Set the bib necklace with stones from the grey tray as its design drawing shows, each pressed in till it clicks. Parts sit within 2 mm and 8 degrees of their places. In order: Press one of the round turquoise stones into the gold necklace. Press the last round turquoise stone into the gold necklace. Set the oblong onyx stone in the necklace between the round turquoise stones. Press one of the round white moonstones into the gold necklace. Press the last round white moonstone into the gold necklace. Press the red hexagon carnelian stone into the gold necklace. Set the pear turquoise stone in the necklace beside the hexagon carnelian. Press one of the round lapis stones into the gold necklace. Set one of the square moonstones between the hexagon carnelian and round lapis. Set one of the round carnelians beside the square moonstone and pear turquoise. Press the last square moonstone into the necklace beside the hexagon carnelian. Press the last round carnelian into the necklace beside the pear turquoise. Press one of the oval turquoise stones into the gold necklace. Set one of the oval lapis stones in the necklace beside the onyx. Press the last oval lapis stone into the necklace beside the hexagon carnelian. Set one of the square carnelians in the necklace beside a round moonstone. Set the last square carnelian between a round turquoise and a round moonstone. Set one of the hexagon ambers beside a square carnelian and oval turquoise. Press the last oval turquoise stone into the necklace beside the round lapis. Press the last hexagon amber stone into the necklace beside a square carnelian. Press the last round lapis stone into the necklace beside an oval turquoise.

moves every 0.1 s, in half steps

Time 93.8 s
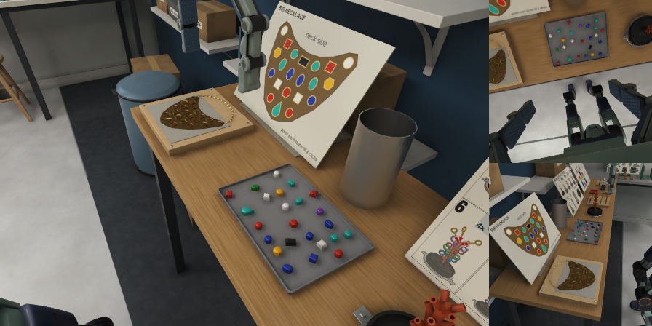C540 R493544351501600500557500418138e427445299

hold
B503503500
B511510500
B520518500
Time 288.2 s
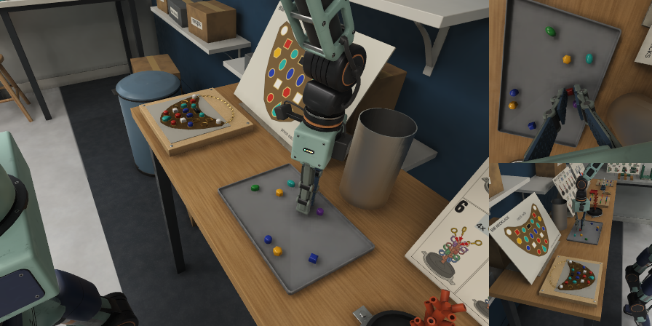C540 R534615359501600500549500587017e487477327

R500504500
R498502499500500500483
R500500500
hold
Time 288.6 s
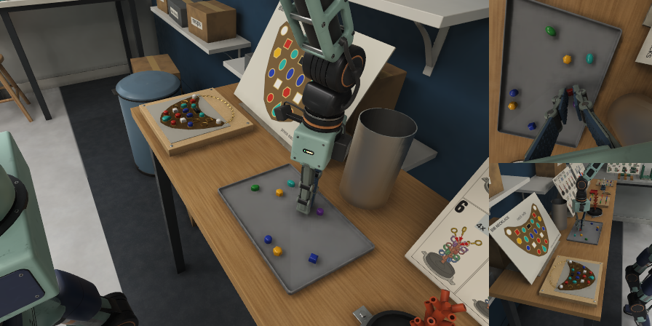C540 R534615359501600500549500587013e487477327

hold
hold
hold
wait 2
R500494500
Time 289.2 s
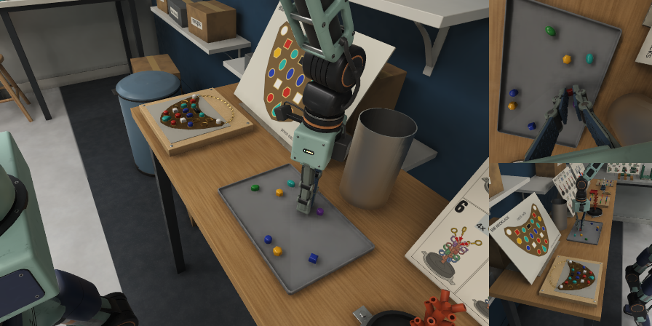C540 R534615359501600500549500587012e487477327

R500486500
R498476499
R499468502
R494464511500502500500
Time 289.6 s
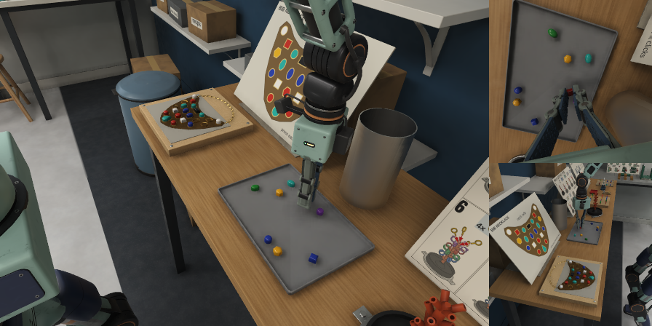C540 R534610359501600500549499587012e485474326

R482464522500504500500
R468462541500506500500e468474523
R457464558499508502500e463476532
R448464571499512502500e461478538
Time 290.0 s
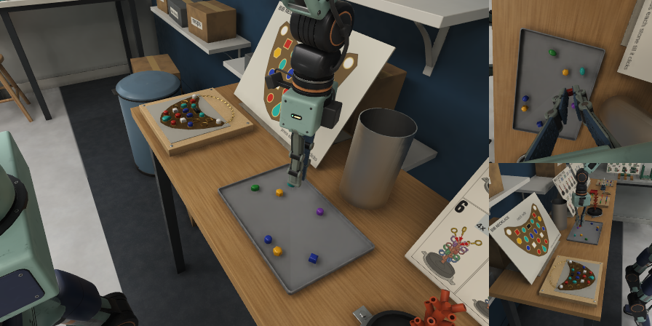C540 R527602367501600500553499585012e479469330

R443466578500514500500
R439470579500516500500
R439474582502516501500
R438478584502516501500
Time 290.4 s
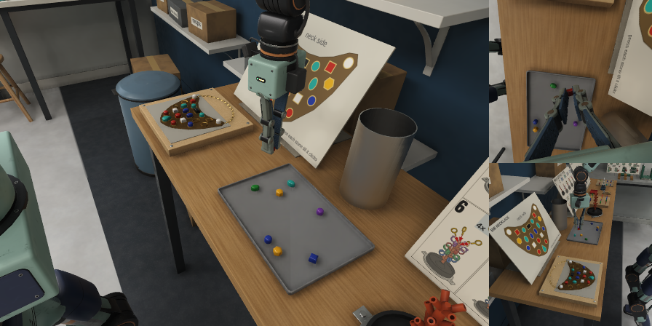C540 R515595385501600500563499578012e470465338

R438484584500514500500
R438492584500514500500
R437498585500516503500
R439504582502516501500
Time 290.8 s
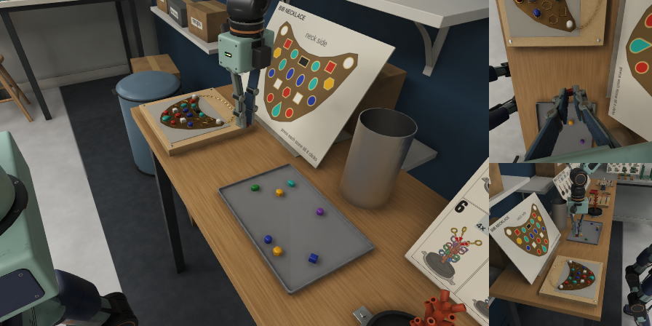C540 R501593404501600500571500570012e464466348

R438508584502514501500
R438514584500514500500
R441518584500516500500
R444524576500516500500
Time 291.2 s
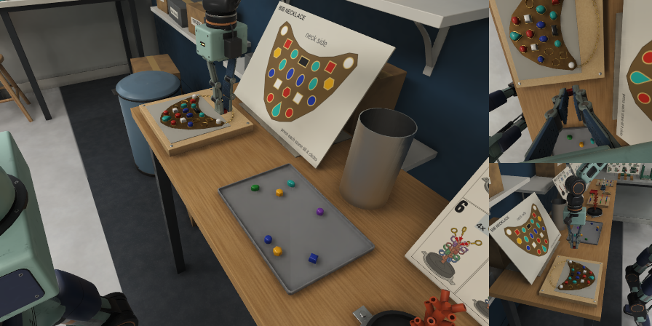C540 R488596422500600500579500561012e459471360

R449528567502514501500
R463534550503512500500
R476534532503510500500
R486528517501508498500
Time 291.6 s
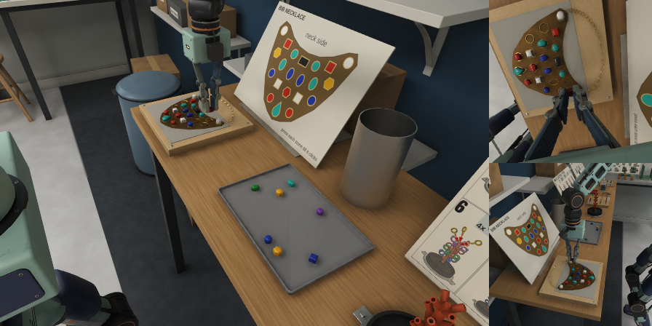C540 R479603434500600500584500554012e455478369

R496520507
R500512500500502500500
R501506498
hold
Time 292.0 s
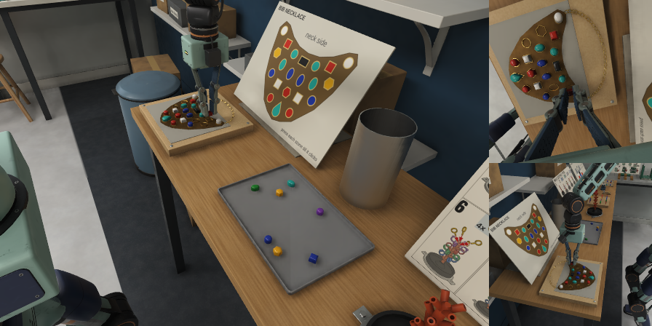C540 R479606434501600500586499551012e455480371

hold
hold
R500506500
R498514499
R498516499
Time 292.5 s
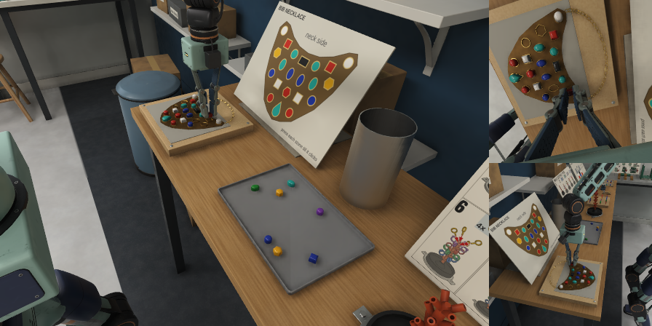C540 R479607434501600500586499552012e455481371

R498512499
R500508500
R500508500
R500508500502500501500
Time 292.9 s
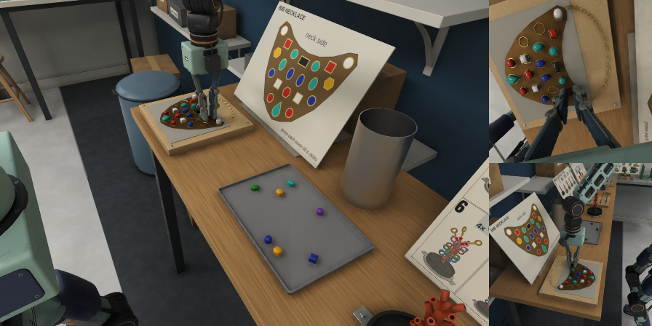C540 R479609434501600500586499552012e456482372

R500510500
R500516500
R500522500
R500526500
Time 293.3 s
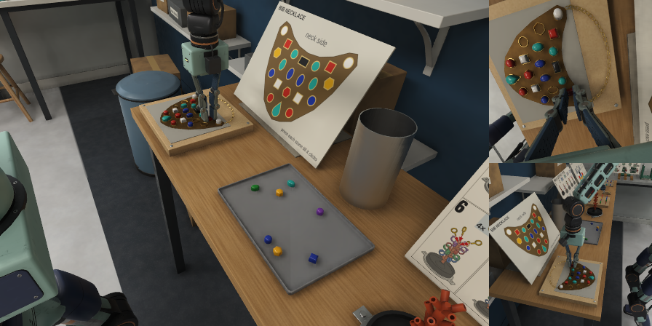C540 R479610434500600501586499552012e456482372

R500526500
R500526500
hold
hold
R500516500
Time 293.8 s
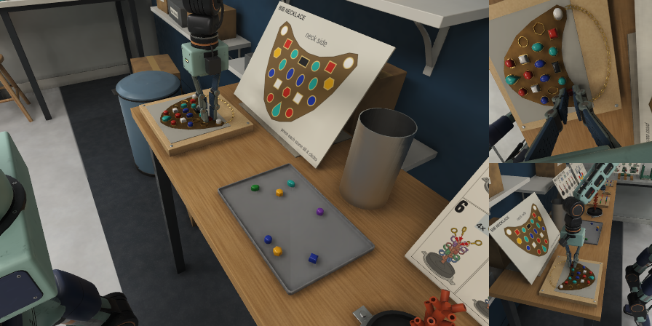C540 R479610434500600501586499552012e456482372

R500506500
R500500500
R500496500
R500494500
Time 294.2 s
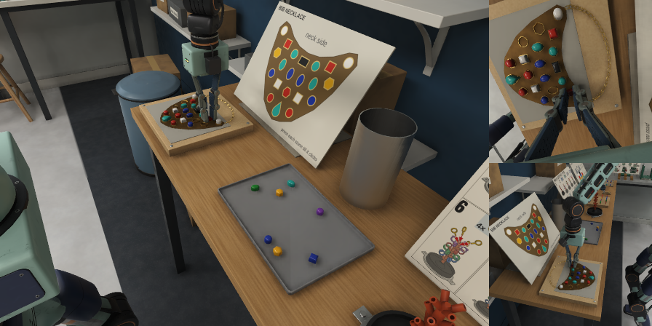C540 R479610434500600501586499552012e456482371

hold
hold
R500496500500500500510
R500498500500500500505
hold
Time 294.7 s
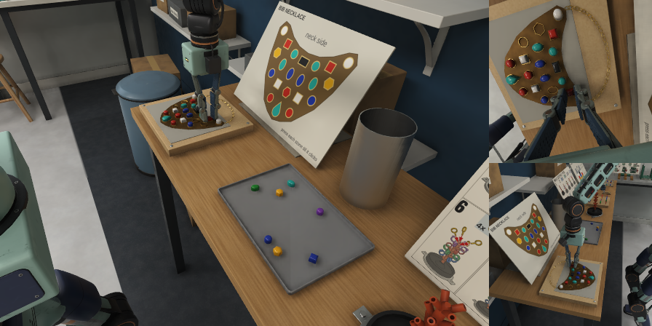C540 R479609434500600501586499552017e456482371

hold
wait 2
R500500500
R500496500
R500488500
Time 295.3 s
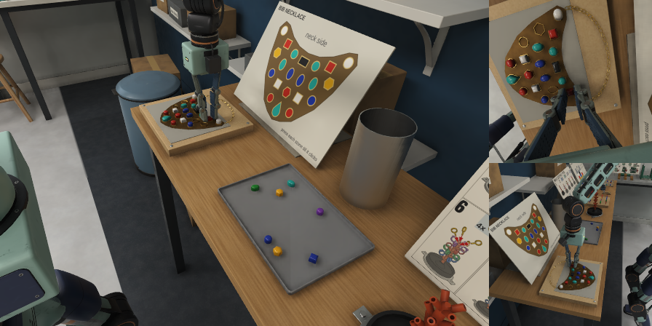C540 R479609434500600501586499552017e456481371

R501482498500500500503
R502478494500502500500
R505478488500504500500
R509478476500508500500
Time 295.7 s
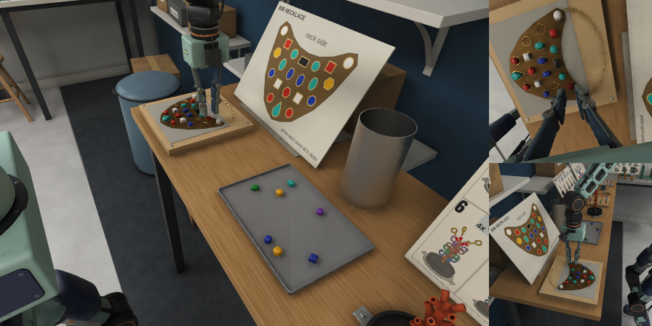C540 R479604433500600501587499550020e456478369

R515482463497512500500
R519480456499518502500e494472476
R520482451500522500500e493470474
R518484450500526500500
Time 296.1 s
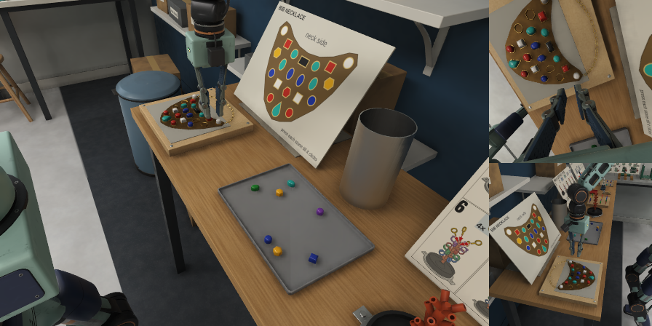C540 R483600423500600501593499537020e455472364

R521486447499530502500
R522488448499534502500
R522488448498538499500
R519490449498538499500
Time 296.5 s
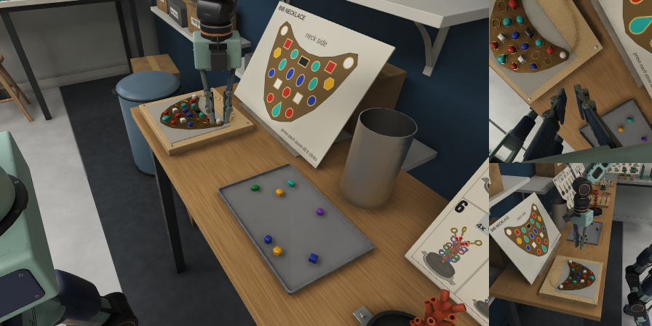C540 R488597411500600501599500511020e454467358

R521490447499536502500
R524490447499538502500
R522490448498538499500
R519492449498538499500
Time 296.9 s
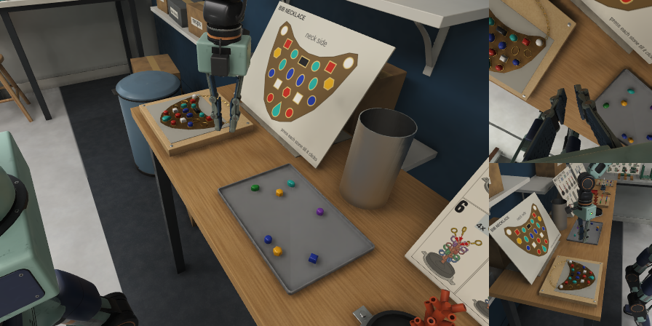C540 R492595401500600501599500486020e453463352

R521494447500538500500
R522496448499538502500
R524496447499538502500
R521498447500538500500
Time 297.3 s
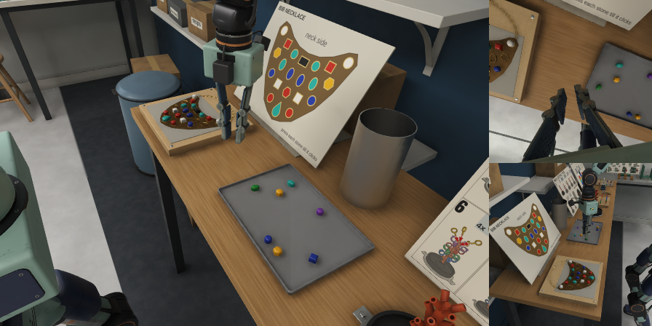C540 R497594388500600501589500455020e453460348

R522500445500538500500
R521500447500538500500
R522502448498538499500
R521502450497536500500
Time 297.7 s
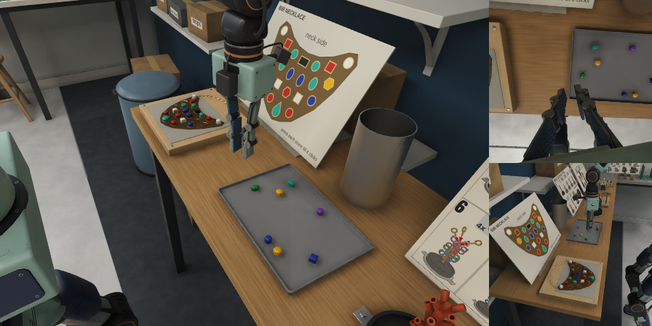C540 R502594376500600501573500431020e454458344

R521504450499536502500
R522506445500538500500
R521508447500538500500
R522508448500538500500
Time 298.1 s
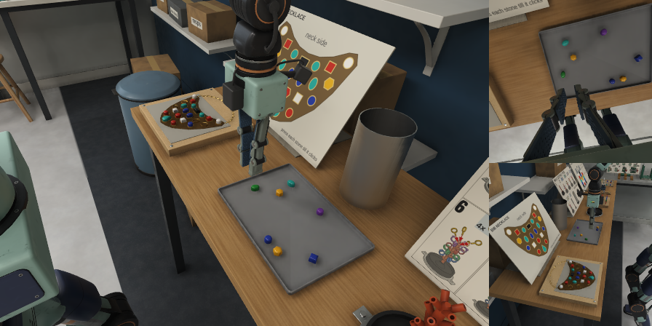C540 R506596365500600501550501413020e456457341

R521510447500538500500
R521512447498538499500
R521512450498536499500
R521512450500538500500
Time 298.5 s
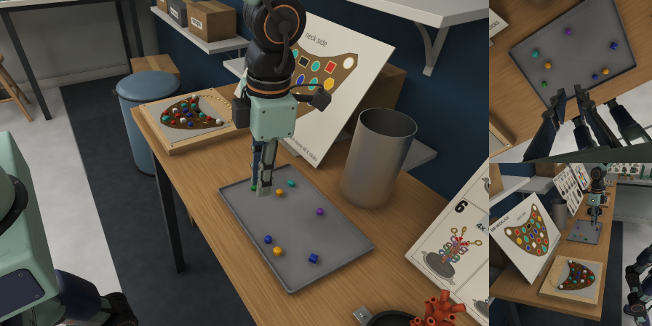C540 R511598353501600501524501403020e458458339

R522512448500538500500
R522514448500538500500
R521516450500538500500
R521518450500534500500
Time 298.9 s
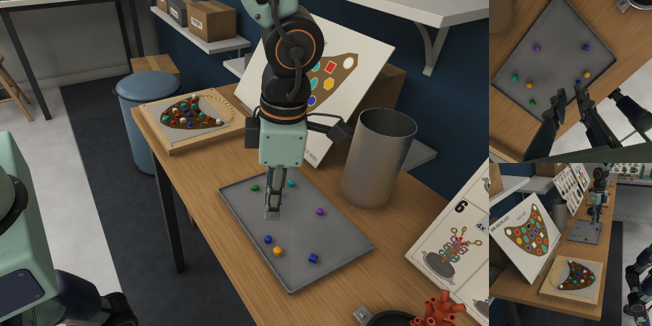C540 R515601342501600501495501400020e463460337

R520520451500532500500e522516502
R517524457498528499500e523518504
R514526465497524500500
R510526475500518500500
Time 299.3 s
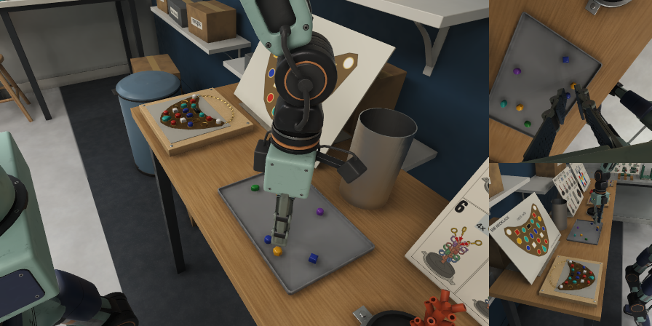C540 R519607333500600500475500403020e469463336

R508524484500514500500
R504518493500510500500
R500512500
R499508502500502500500
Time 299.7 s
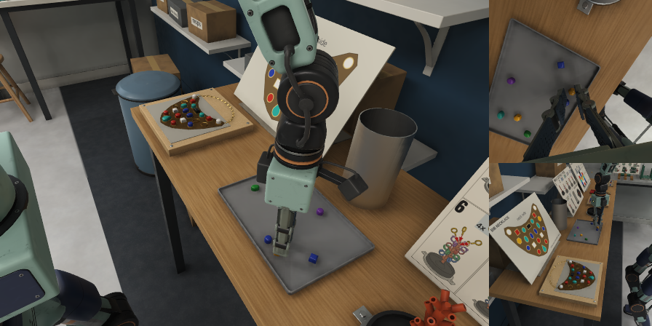C540 R520610332501600501470501405020e472466336

hold
hold
R500500500
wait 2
R501506498498502499500
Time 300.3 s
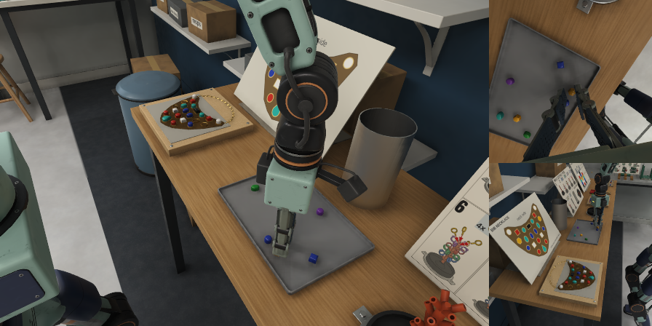C540 R520611332501600500469501405020e472466336

R503512497
R501514498
R500512500
R500510500
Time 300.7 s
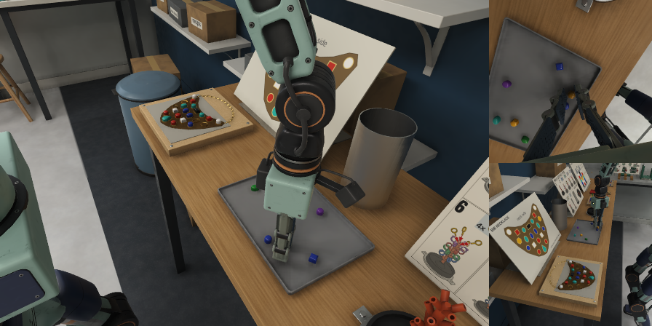C540 R520614331501600500468500405020e474468337

R500508500
R500506500
hold
hold
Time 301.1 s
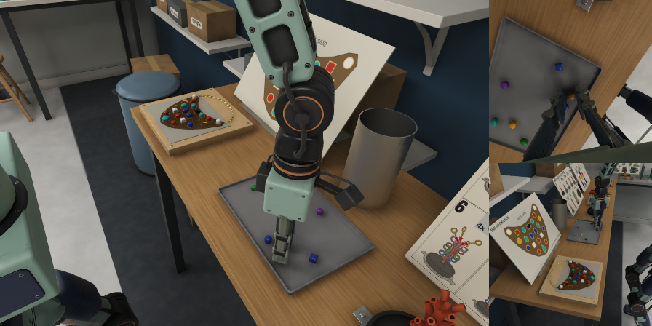C540 R520615331501600500468500405020e475469337

R500500500500500500480
hold
hold
hold
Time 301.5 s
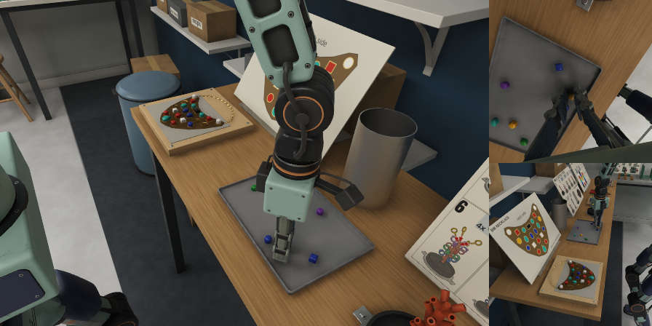C540 R520615331501600500468500405014e475469337

hold
hold
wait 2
R500494500
R500486500
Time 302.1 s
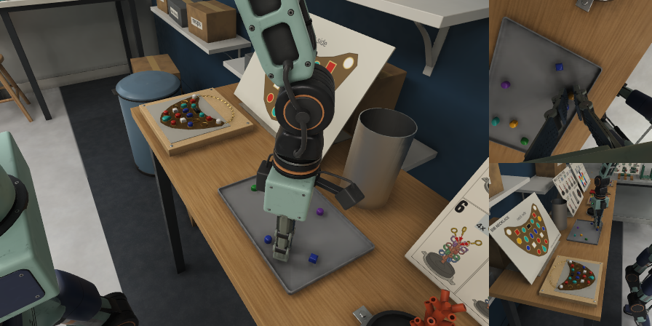C540 R520614331501600500468500405013e475468337

R500476500
R500470500
R496470507500498500500
R490474518500496500500
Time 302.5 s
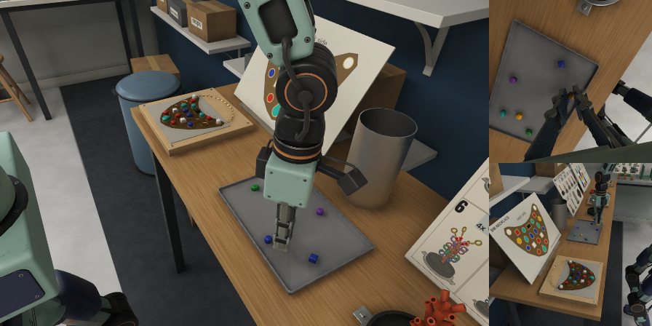C540 R519608333501600500469501405013e470465337

R484474531498492499500
R477476543499488502500
R472478555499482502500
R470480561500478500500
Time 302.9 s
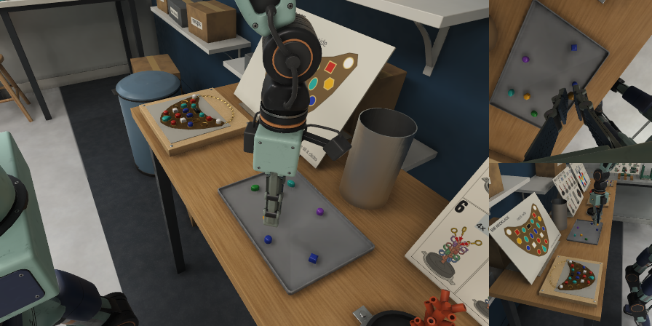C540 R514603343501600499480500402013e463461340

R468482564500474500500
R467484561500470500500
R469484562502464501500
R469484562502464501500
